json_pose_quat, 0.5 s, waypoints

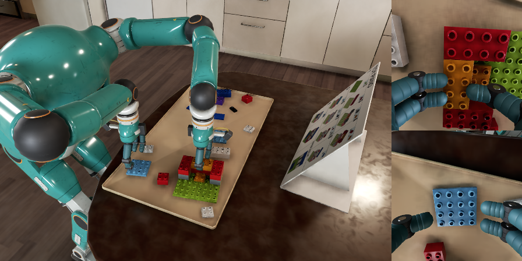R 351 -73 46, 2 -1 -100, -30 95 -1, 53, tips 0 -36 133, 12 34 134, -12 34 134. L 547 -1 46, 0 0 -100, 22 -98 0, 19, tips 0 19 128, 12 -18 129, -12 -18 129. Base. Camera 832 -648 722, -34 71 -62, 90 43 0
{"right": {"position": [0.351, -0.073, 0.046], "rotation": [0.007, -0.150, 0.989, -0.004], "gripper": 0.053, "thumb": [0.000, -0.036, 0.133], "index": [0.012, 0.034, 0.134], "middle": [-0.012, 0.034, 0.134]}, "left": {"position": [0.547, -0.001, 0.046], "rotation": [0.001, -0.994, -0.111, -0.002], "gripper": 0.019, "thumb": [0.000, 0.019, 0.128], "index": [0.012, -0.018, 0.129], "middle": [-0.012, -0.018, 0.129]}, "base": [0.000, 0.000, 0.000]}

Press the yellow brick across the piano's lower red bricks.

{"right": {"position": [0.352, -0.075, 0.015], "index": [0.012, 0.035, 0.134], "middle": [-0.012, 0.035, 0.134]}, "left": {"rotation": [0.004, -0.994, -0.111, 0.002], "gripper": 0.024, "thumb": [0.000, 0.022, 0.128], "index": [0.012, -0.020, 0.129], "middle": [-0.012, -0.020, 0.129]}}
